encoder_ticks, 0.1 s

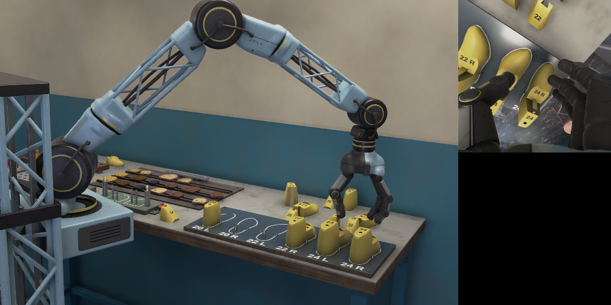R joints 36 40 6 83 -4 56 15, 715 -400 102, 2 1 -100, 72 -70 1, 58, tips 0 -47 176, 30 47 178, 0 34 179, -30 48 178. Torso joints 454. Base. Camera -521 -1236 594, 65 72 -23, 75 -66 3
2455,2508,2119,2993,2006,2686,2220,58,0,-47,176,30,47,178,0,34,179,-30,48,178,454,0,0,2048

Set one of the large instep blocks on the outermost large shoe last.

2443,2515,2181,2989,1953,2697,2034,58,0,-47,176,30,48,178,0,33,178,-30,47,178,454,0,0,2048
